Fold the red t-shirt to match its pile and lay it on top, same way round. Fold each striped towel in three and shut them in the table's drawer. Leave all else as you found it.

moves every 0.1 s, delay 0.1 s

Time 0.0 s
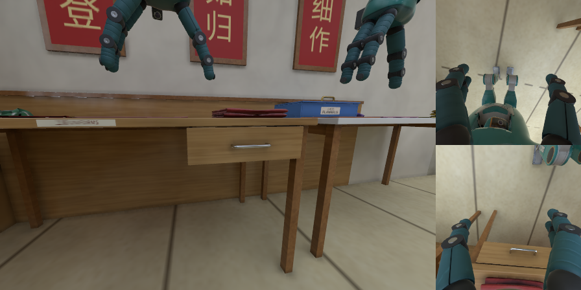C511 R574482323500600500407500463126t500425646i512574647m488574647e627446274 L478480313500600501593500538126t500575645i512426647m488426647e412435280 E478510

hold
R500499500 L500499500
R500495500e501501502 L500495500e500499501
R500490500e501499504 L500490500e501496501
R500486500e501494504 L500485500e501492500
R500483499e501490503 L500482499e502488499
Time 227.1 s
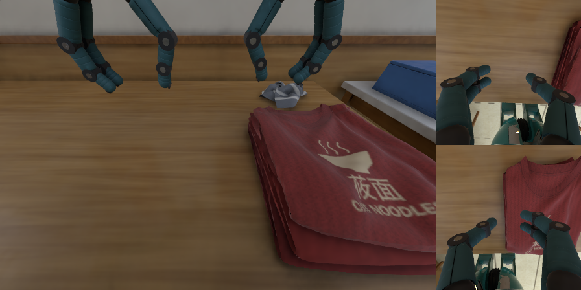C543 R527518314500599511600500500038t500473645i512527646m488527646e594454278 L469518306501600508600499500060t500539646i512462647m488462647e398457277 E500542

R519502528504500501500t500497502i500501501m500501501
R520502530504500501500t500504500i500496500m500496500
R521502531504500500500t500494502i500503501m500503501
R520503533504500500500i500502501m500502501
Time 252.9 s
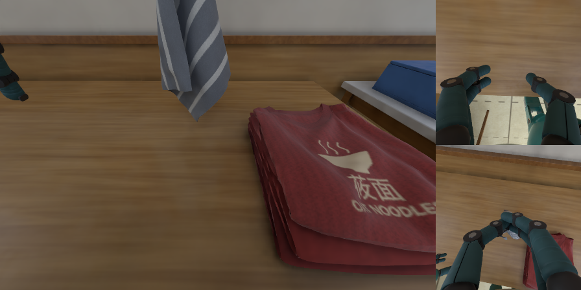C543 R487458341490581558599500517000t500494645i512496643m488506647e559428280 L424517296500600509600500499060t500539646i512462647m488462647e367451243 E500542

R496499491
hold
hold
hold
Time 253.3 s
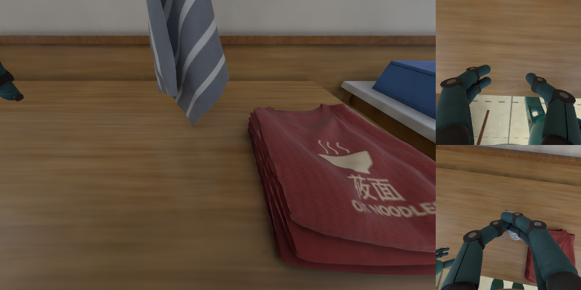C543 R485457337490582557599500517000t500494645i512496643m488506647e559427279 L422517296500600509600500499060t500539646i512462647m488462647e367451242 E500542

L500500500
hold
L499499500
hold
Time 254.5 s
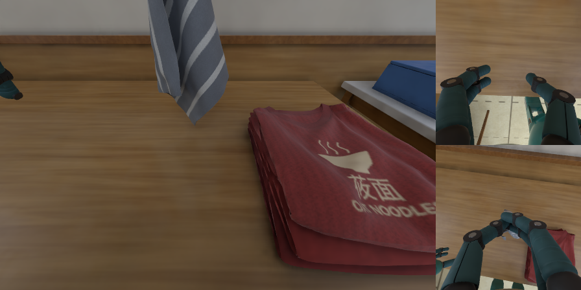C543 R485458337490582557599500517000t500494645i512496643m488506647e558427279 L422517296500600509600500499060t500539646i512462647m488462647e367451242 E500542

hold
hold
hold
hold
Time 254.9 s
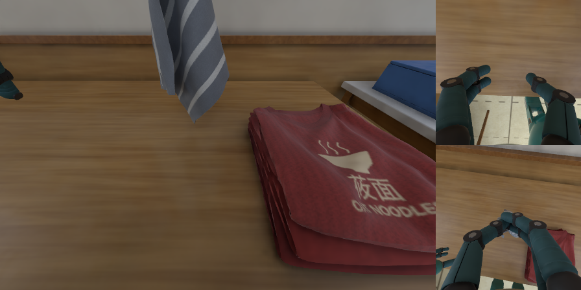C543 R485458337490582557599500517000t500494645i512496643m488506647e559427279 L422517296500600509600500499060t500539646i512462647m488462647e367451242 E500542

hold
hold
hold
hold
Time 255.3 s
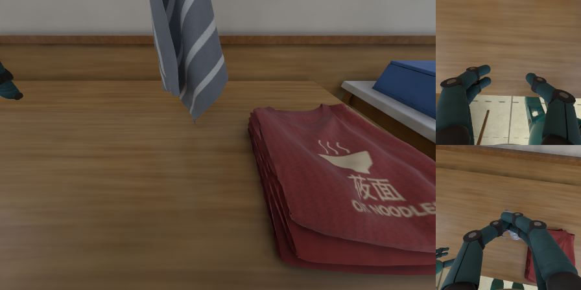C543 R485458337490582557599500517000t500494645i512496643m488506647e559427279 L422517296500600509600500499060t500539646i512462647m488462647e367451242 E500542

hold
hold
hold
hold
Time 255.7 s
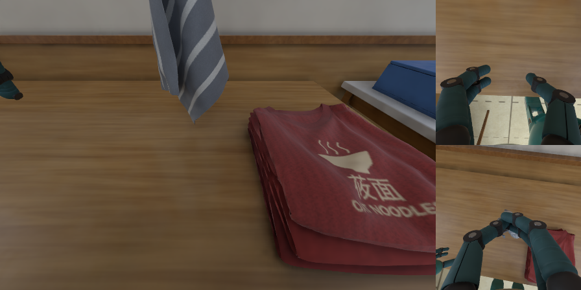C543 R485458337490582557599500517000t500494645i512496643m488506647e559427279 L422517296500600509600500499060t500539646i512462647m488462647e367451242 E500542

hold
hold
hold
hold
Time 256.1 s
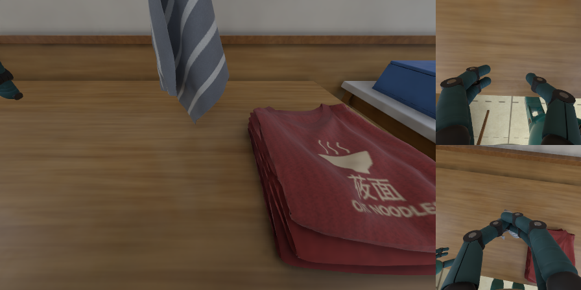C543 R485458337490582557599500517000t500494645i512496643m488506647e559427279 L422517296500600509600500499060t500539646i512462647m488462647e367451242 E500542

B500502500
B499505500
B498508500
B498512500
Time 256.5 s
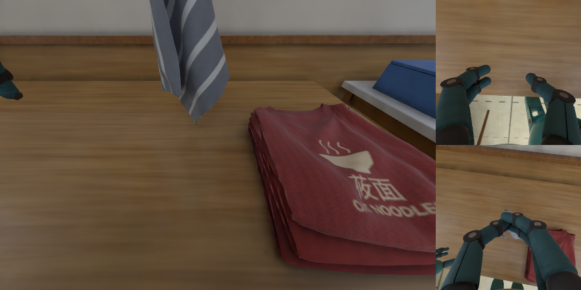C543 R485458337490582557599500517000t500494645i512496643m488506647e558427279 L422517296500600509600500499060t500539646i512462647m488462647e366451242 E500542

R499500499 B498516500
B497520499
B496523499
B496525499
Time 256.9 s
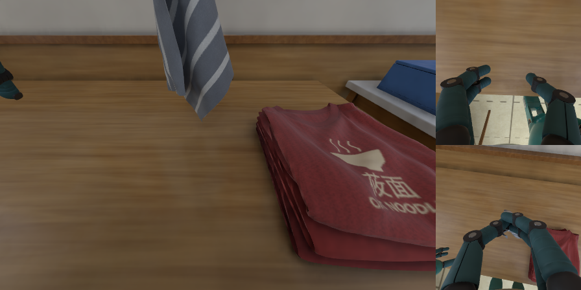C543 R485458337490582557599500517000t500494645i512496643m488506647e558427279 L422517296500600509600500499060t500539646i512462647m488462647e367451242 E500542

B495528500
B495531500
B494533499
B494535499
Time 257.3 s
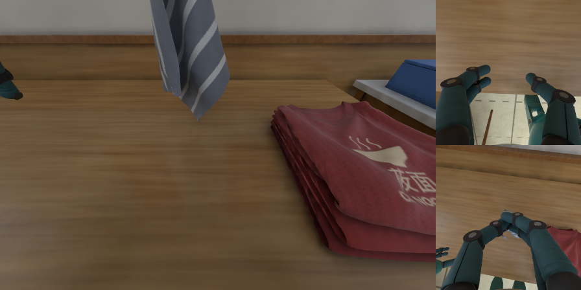C543 R485458337490582557599500517000t500494645i512496643m488506647e558427279 L422517296500600509600500499060t500539646i512462647m488462647e366451242 E500542

B494536499
B494538499
L500500500 B494539499
B493539500
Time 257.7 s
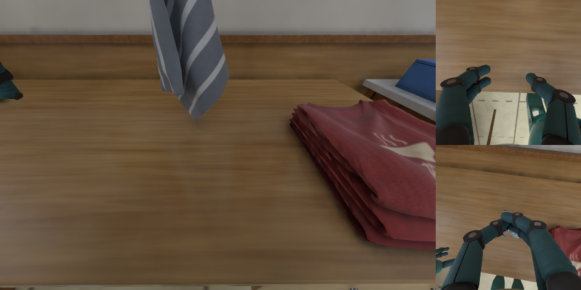C543 R485458337490582557599500517000t500494645i512496643m488506647e558427279 L422517296500600509600500499060t500539646i512462647m488462647e367451242 E500542

B493539500
B493539499
B494538499
B494537499
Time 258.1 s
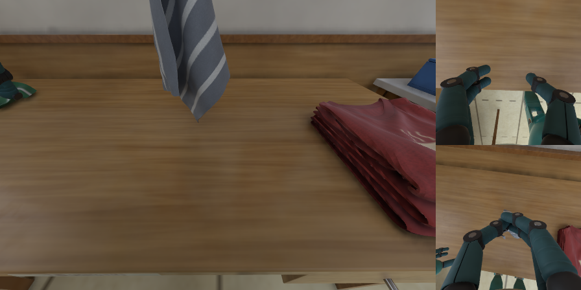C543 R485458337490582557599500517000t500494645i512496643m488506647e558427279 L422517296500600509600500499060t500539646i512462647m488462647e367451242 E500542

B494536499
B494535499
B495532500
B495531500
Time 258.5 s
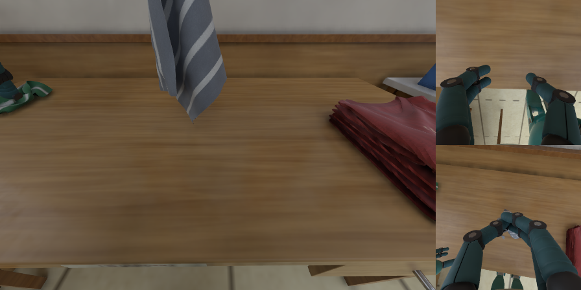C543 R485458337490582557599500517000t500494645i512496643m488506647e559427279 L422517296500600509600500499060t500539646i512462647m488462647e367451242 E500542

B495528499
B496525499
B496522500
B497519500
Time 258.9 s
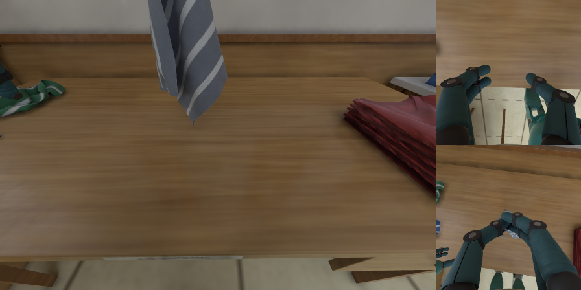C543 R485458337490582557599500517000t500494645i512496643m488506647e559427279 L422517296500600509600500499060t500539646i512462647m488462647e367451242 E500542

B498516499
B498512499
B498508500
B499505500
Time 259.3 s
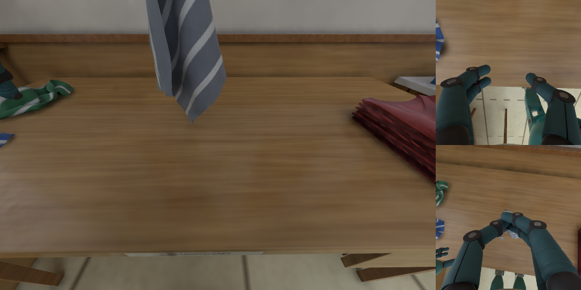C543 R485458337490582557599500517000t500494645i512496643m488506647e559427279 L422517296500600509600500499060t500539646i512462647m488462647e367451242 E500542

hold
hold
hold
hold
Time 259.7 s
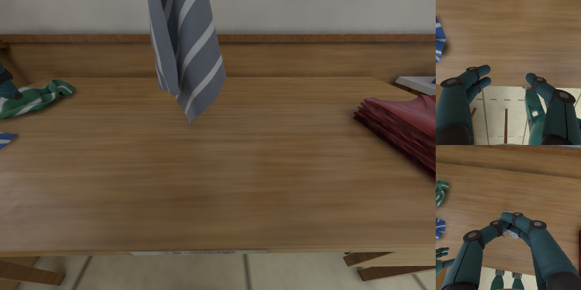C543 R485458337490582557599500517000t500494645i512496643m488506647e559427279 L422517296500600509600500499060t500539646i512462647m488462647e367451242 E500542

hold
hold
hold
hold
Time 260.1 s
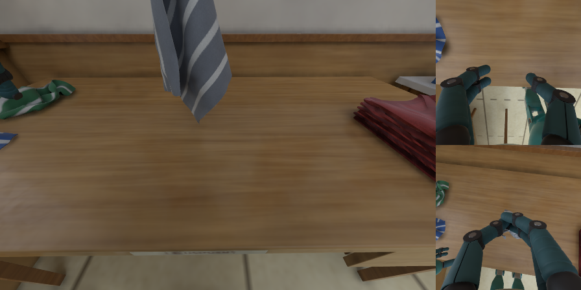C543 R485458337490582557599500517000t500494645i512496643m488506647e559427279 L422517296500600509600500499060t500539646i512462647m488462647e367451242 E500542

E500498
E500483
E500456
E500428
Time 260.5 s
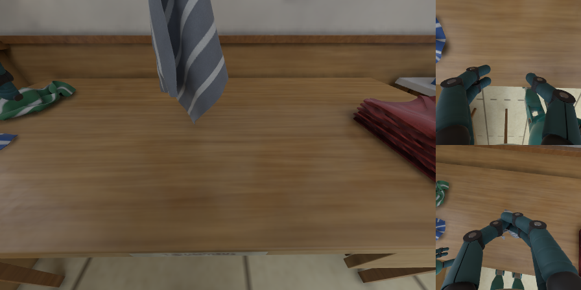C542 R485458337490582557599500517000t500494645i512496643m488506647e559427279 L422517296500600509600500499060t500539646i512462647m488462647e367451242 E500541

E500414
E500423
E500450
hold
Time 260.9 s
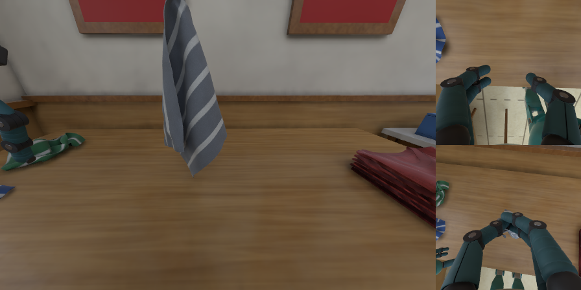C524 R485465335490582557599500517000t500494645i512496643m488506647e559435277 L422525294500600509600500499060t500539646i512462647m488462647e367458240 E500523

hold
hold
hold
hold
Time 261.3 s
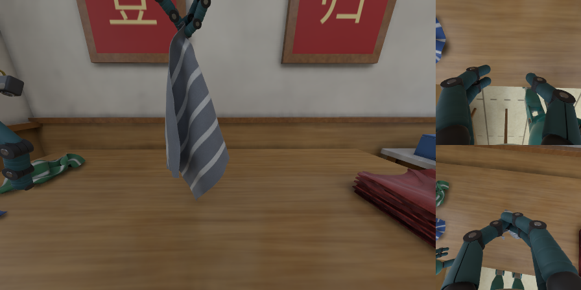C519 R485468335490582557599500517000t500494645i512496643m488506647e559437277 L422527294500600509600500499060t500539646i512462647m488462647e367460240 E500518

hold
hold
hold
hold
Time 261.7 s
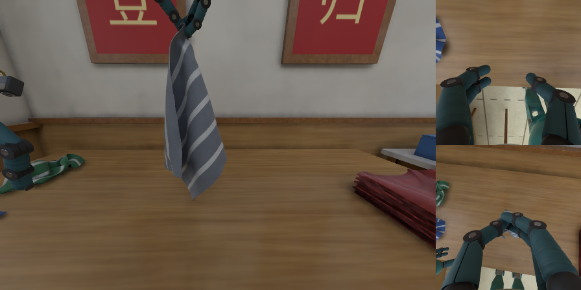C519 R485468335490582557599500517000t500494645i512496643m488506647e559437277 L422527294500600509600500499060t500539646i512462647m488462647e367460240 E500518

hold
hold
hold
hold
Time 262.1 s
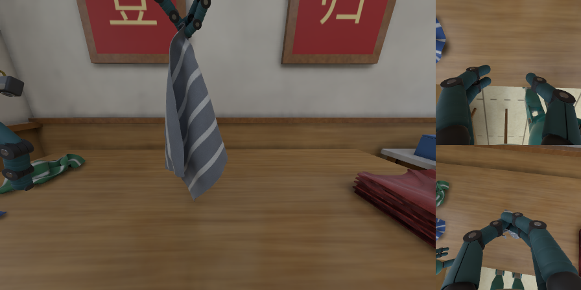C519 R485468335490582557599500517000t500494645i512496643m488506647e559437277 L422527294500600509600500499060t500539646i512462647m488462647e367460240 E500518

hold
hold
hold
hold
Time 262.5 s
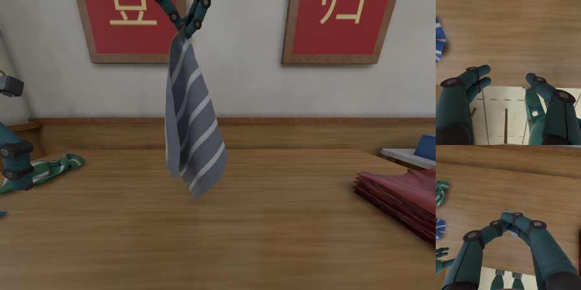C519 R485468335490582557599500517000t500494645i512496643m488506647e559437277 L422527294500600509600500499060t500539646i512462647m488462647e367460240 E500518

hold
hold
hold
hold
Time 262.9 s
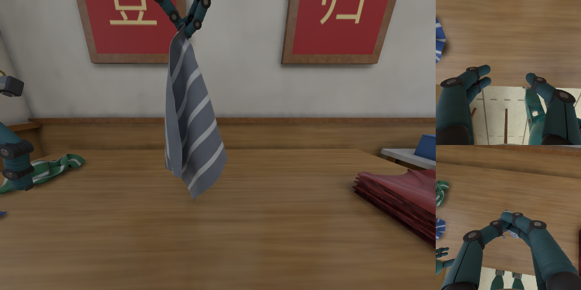C519 R485468335490582557599500517000t500494645i512496643m488506647e559437277 L422527294500600509600500499060t500539646i512462647m488462647e367460240 E500518

hold
hold
hold
hold
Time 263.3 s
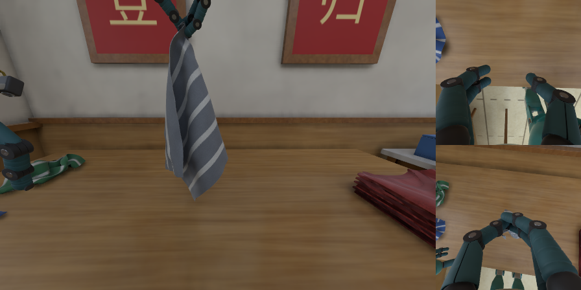C519 R485468335490582557599500517000t500494645i512496643m488506647e559437277 L422527294500600509600500499060t500539646i512462647m488462647e367460240 E500518

hold
hold
hold
hold
hold
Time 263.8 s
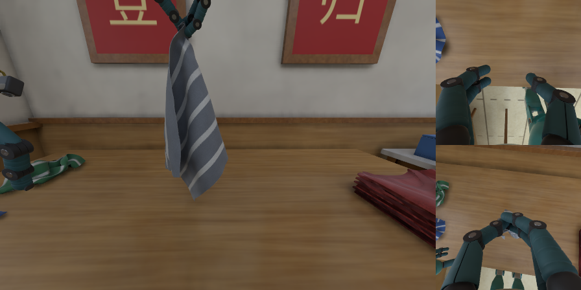C519 R485468335490582557599500517000t500494645i512496643m488506647e559437277 L422527294500600509600500499060t500539646i512462647m488462647e367460240 E500518

L508500500502500500500t500492500i500505500m500508500
L518500500505500500500t500490500m500510500
L526501500507500500500t500495500i500505500m500505500
L530501501509499500500t500495500i500505500m500505500
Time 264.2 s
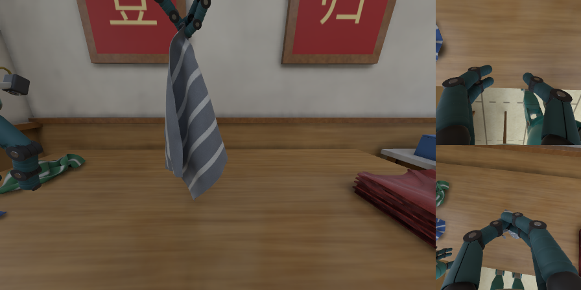C519 R485468335490582557599500517000t500494645i512496643m488506647e559437277 L427527294500599513600500499048t500532646i512465647m488468647e367461241 E500518

L534501502510499500500i500506500m500503500
L538502502511500500500t500497499i500502499
L541503503512500500500t500490497i500507498m500508498
L542503504513500500500t500499500i500502500m500501500
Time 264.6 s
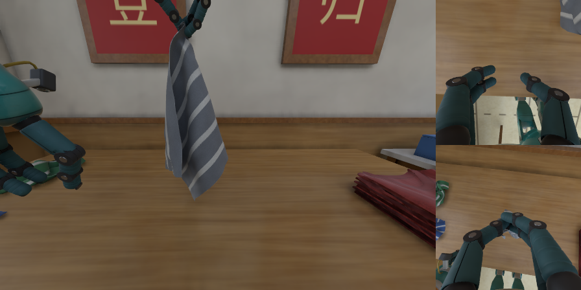C519 R485468335490582557599500517000t500494645i512496643m488506647e559437277 L443528295500596528600500500041t500529645i512470647m488472647e372465250 E500518

L542503506513500500500e529512535
L542503507513499500500
L540504509514500499500t500503500
L537505511513500499500
